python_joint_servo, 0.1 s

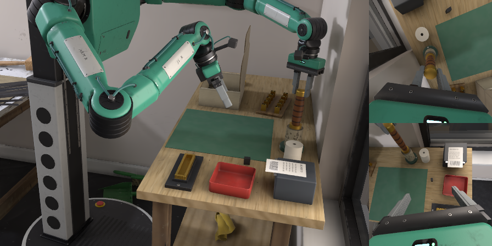R joints 56 32 -62 122 45 -93 -128, 550 -70 236, 46 19 -87, 38 -93 0, 110. L joints 91 18 -100 59 96 -82 108, 754 135 216, -1 -1 -100, -92 38 0, 33. Torso joints 717. Base. Camera 867 -1295 716, -31 85 -42, 93 36 4
right.servo_j([0.986, 0.557, -1.083, 2.130, 0.780, -1.631, -2.242])
right.gripper.move(0.110)
left.servo_j([1.583, 0.320, -1.747, 1.026, 1.680, -1.426, 1.877])
left.gripper.move(0.033)
torso.move(0.717)
base.move(0.000, 0.000, 0.000)

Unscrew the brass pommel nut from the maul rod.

right.servo_j([0.994, 0.558, -1.085, 2.131, 0.786, -1.633, -2.239])
left.servo_j([1.598, 0.315, -1.771, 1.021, 1.704, -1.426, 2.372])
left.gripper.move(0.024)
torso.move(0.714)
